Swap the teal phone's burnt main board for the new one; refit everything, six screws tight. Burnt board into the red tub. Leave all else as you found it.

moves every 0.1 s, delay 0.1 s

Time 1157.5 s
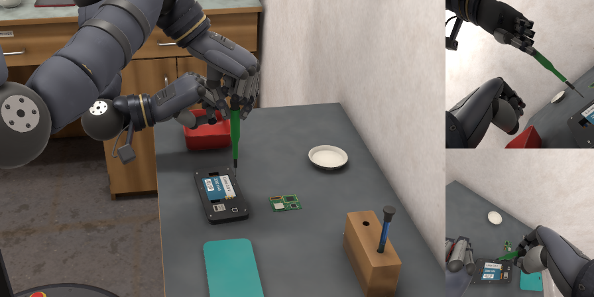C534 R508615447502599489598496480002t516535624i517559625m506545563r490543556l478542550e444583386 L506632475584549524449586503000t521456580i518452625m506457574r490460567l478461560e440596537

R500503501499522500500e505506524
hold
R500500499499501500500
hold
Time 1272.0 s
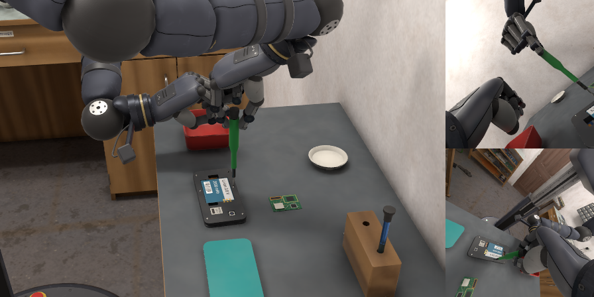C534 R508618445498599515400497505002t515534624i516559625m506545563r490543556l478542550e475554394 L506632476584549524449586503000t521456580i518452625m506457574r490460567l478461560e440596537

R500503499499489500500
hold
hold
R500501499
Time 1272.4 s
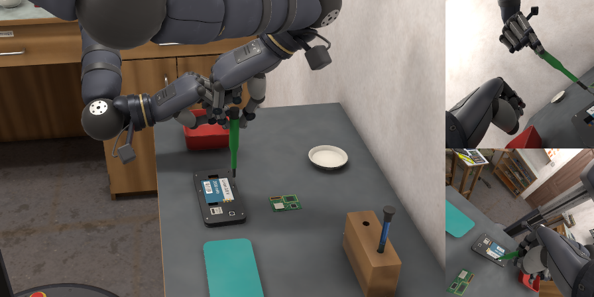C534 R507618446495599514401497486002t515534624i516559625m506545563r490543556l478542550e476553398 L506632476584549524449586503000t521456580i518452625m506457574r490460567l478461560e440596537

R500500499
R500498499
R500496500500502500500
R500496500500511500500e498498491
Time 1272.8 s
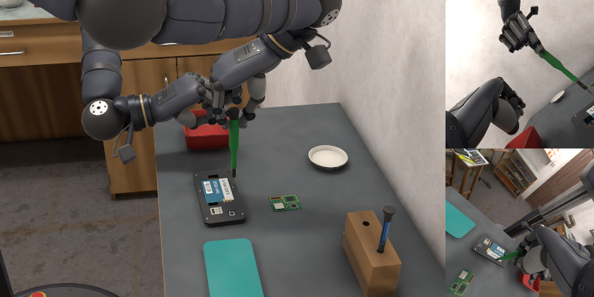C534 R507617445495599514401497486003t516534624i516559625m506545563r490543556l478542550e476553398 L506632475584549524449586503000t521456580i518452625m506457574r490460567l478461560e440596537

R499498499500523500500e493502482
R499500498501539500500
R498501499501550500500
R498500499501555500500e470511454
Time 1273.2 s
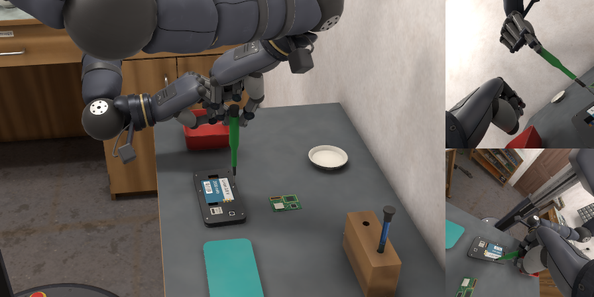C534 R508617445500599515402497519003t516534624i516559625m506545563r490543556l478542550e473555391 L506632476584549524449586502000t521456580i518452625m506457574r490460567l478461560e440596537

R498499500500556500500
R499499501500557500500
R499500501501556499500
R499500501501553499500
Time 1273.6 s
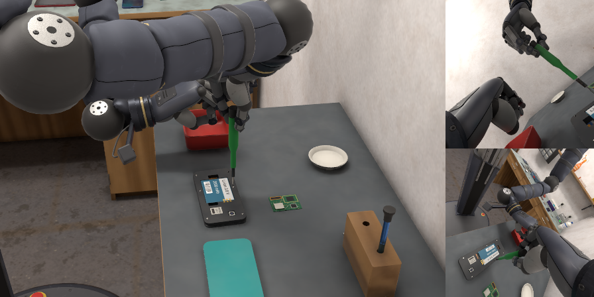C534 R507617445510599509447498585003t516534624i516559625m506545563r490543556l478542550e459559372 L506632475584549524449586503000t521456580i518452625m506457574r490460567l478461560e440596537

R499499501501549499500
R499499502501546499500e471515489
R499500502501544500500
R499500503500544500500e477525506
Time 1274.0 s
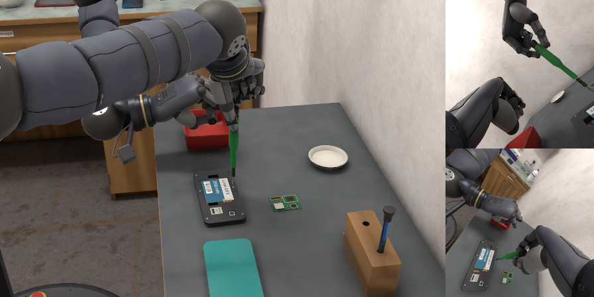C534 R507617445515599499526497597003t516534624i516559625m506545563r490543556l478542550e443565363 L506632475584549524449586503000t521456580i518452625m506457574r490460567l478461560e440596537

R500499503500547499500
R501500502500550499500
R502500501500553499500
R502500501499556500500
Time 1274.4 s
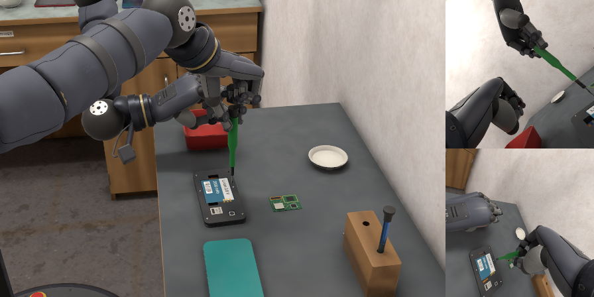C534 R507617445512599491576497565003t516534624i516559625m506545563r490543556l478542550e436575369 L506632475584549524449586503000t521456580i518452625m506457574r490460567l478461560e440595537

R501499502499557500500
R501500502499557500500
R500500501499548500500e507517555
R499500501499536501500
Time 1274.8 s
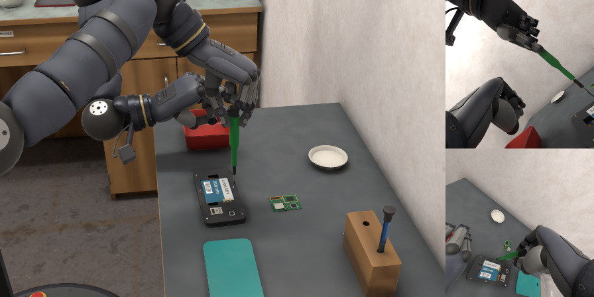C534 R508617445502599486599496488003t516534624i516559625m506545563r490543556l478542550e435590392 L506632475584549524449586503000t521456580i518452625m506457574r490460567l478461560e440595537

R500500500499520501500
R500502500499508501500
hold
R499501500499500500500
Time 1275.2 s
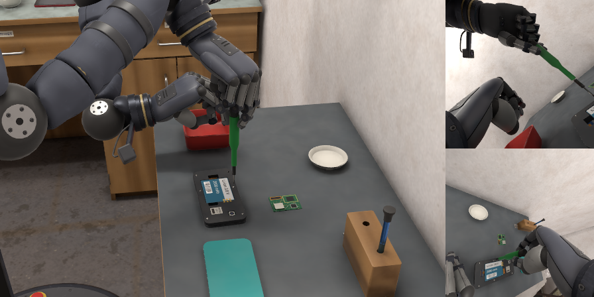C534 R508617445496599486589497455003t516534624i516559625m506545563r490543556l478542550e437592404 L506632475584549524449586503000t521456580i518452625m506457574r490460567l478461560e440595537

hold
hold
hold
R500501500
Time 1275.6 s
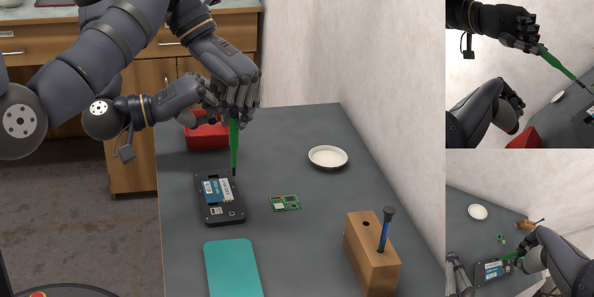C534 R507617445496599485589496455003t516534624i516559625m506545563r490543556l478542550e437592404 L506632476584549524449586503000t521456580i518452625m506457574r490460567l478461560e440595537

R500502500
R499503500
hold
R500501500
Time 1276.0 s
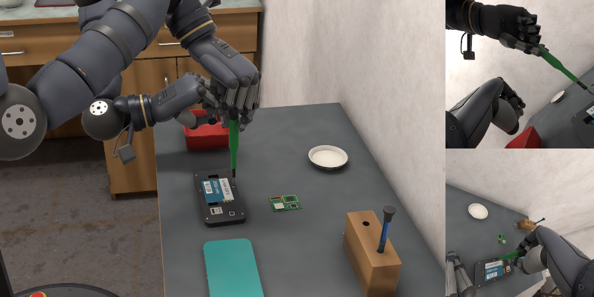C534 R507618445496599485589496455003t515534624i516559625m506545563r490543556l478542550e437592404 L506632475584549524449586503000t521456580i518452625m506457574r490460567l478461560e440595537

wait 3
R500502500
hold
R500503500
R500503500500499500500
R499503500500493500500
R499503499500485501500
